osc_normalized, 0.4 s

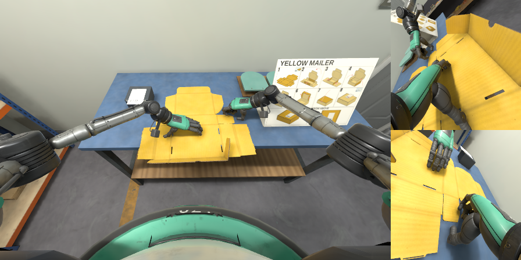R 568 -195 4, 5 13 -99, 34 93 14, 29, tips 16 17 107, 16 77 107, 6 43 75, -10 40 66, -21 39 60. L 460 53 -4, 1 -2 -100, -9 100 -2, 96, tips 15 37 105, 22 -129 107, 4 -132 107, -13 -131 104, -30 -124 84. Base. Head -1 52. Camera 97 -1 564, 58 -1 -82, -1 -100 0

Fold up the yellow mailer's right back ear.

[0.002, 0.003, -0.029, -0.013, -0.001, 0.001, 0.40, 0.000, 0.000, 0.000, 0.000, 0.000, 0.000, 0.000, 0.000, 0.000, 0.000, 0.000, 0.000, 0.000, 0.000, 0.000, 0.000, 0.000, 0.000, 0.000, 0.000, 0.000, -1.00, -0.007, -0.007, 0.001, 0.000, 0.000, 0.000, 0.004, 0.014, 0.006, 0.000, 0.000, 0.000, 0.000, 0.000, 0.000, 0.000, 0.000, 0.000, 0.000, 0.000]
